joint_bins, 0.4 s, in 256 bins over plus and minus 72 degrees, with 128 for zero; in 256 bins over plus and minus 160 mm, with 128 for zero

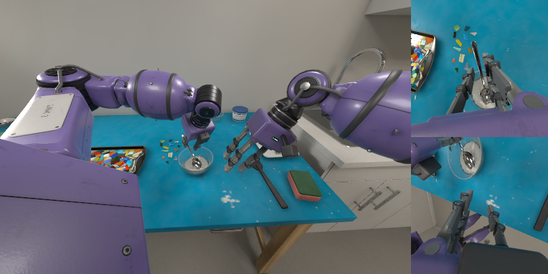R joints 122 39 -71 94 -64 75 -138, 475 190 142, -31 39 -87, 55 -68 -50, 42. L joints 77 101 -43 128 73 -104 -58, 486 416 99, 11 51 -86, 95 -30 -5, 26. Torso joints 348. Camera 191 59 440, 61 55 -57, 67 -74 0

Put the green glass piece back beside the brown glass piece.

128 128 128 128 128 128 128 84 138 125 135 128 138 114 128 51 128
